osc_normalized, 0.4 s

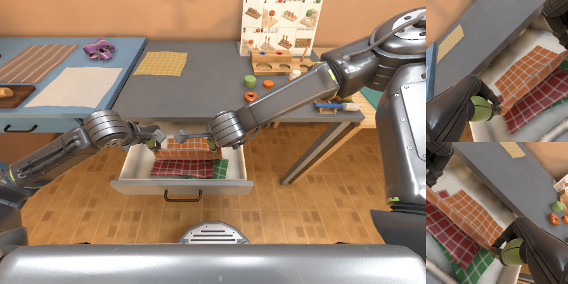R 385 0 846, -12 0 -99, 98 15 -12, 0, tips 12 42 124, 17 50 125, 6 45 62, -10 42 56, -22 42 51. L 386 193 848, -11 0 -99, -98 14 11, 0, tips 9 -43 124, 17 -50 125, 6 -45 63, -10 -43 56, -22 -41 51. Base. Head 0 54. Camera 95 1 1305, 58 0 -81, 0 -100 0

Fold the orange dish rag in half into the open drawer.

[0.054, -0.006, -0.015, 0.000, -0.013, -0.001, 0.99, 0.000, 0.000, 0.000, 0.000, 0.000, 0.000, 0.000, 0.000, 0.000, 0.000, 0.000, 0.000, 0.000, 0.000, 0.000, 0.058, -0.007, -0.016, -0.004, -0.011, 0.000, 1.00, 0.000, 0.000, 0.000, 0.000, 0.000, 0.000, 0.000, 0.000, 0.000, 0.000, 0.000, 0.000, 0.000, 0.000, 0.000, 0.000, 0.000, 0.000, 0.000, 0.000]
